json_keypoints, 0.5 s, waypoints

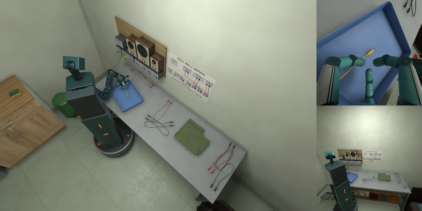R 241 -320 86, -53 -20 -82, -62 76 22, 22, tips 0 -19 137, 16 10 136, -17 10 137. Base. Camera -979 -355 1620, 50 -14 -86, -29 -96 0
{"arm": {"points": [304.5, -296.3, 185.2, 253.5, -335.9, 81.9, 227.7, -304.1, 91.0], "thumb": [0.0, -19.4, 136.6], "index": [16.5, 9.5, 136.5], "middle": [-16.8, 9.7, 136.8]}, "base": [0.0, 0.0, 0.000]}

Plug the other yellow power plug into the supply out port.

{"arm": {"points": [263.4, -313.0, 112.8, 213.0, -341.0, 5.5, 188.7, -308.7, 16.7], "thumb": [0.0, -19.9, 136.6], "index": [16.5, 9.6, 136.4], "middle": [-17.4, 10.1, 136.3]}}
